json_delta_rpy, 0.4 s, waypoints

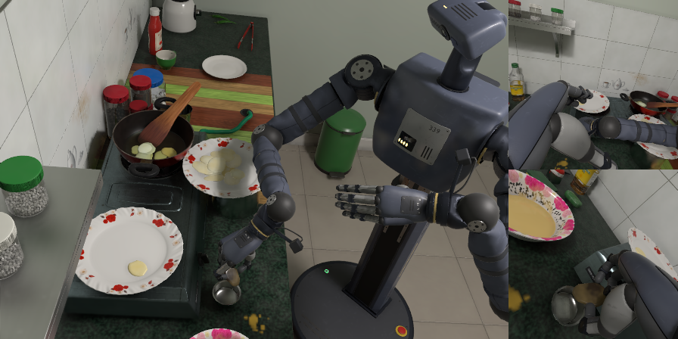R 637 -145 106, 14 -6 -99, 97 -19 15, 20, tips 17 22 107, 17 70 108, 6 44 67, -10 41 60, -22 40 54. L 462 36 436, -20 -77 -60, -86 43 -27, 96, tips 15 12 123, 21 -106 124, 4 -106 125, -13 -107 122, -28 -104 102. Camera 1179 304 1110, -58 -46 -67, -69 71 11

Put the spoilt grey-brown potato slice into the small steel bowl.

{"right": {"position": {"x": 0.3, "y": -0.3, "z": -7.5}, "rotation": {"roll": -1.8, "pitch": 1.7, "yaw": 0.7}, "grip": 0.18, "thumb": {"thumb_x": -0.6, "thumb_y": 1.2, "thumb_z": -0.9}, "index": {"index_x": 0.2, "index_y": -3.1, "index_z": -1.1}, "middle": {"middle_x": 0.0, "middle_y": 0.1, "middle_z": -0.4}, "ring": {"ring_x": -0.1, "ring_y": 0.5, "ring_z": -0.3}, "little": {"little_x": 0.4, "little_y": 0.1, "little_z": 0.0}}, "left": {"position": {"x": -0.3, "y": -0.5, "z": 0.1}}}
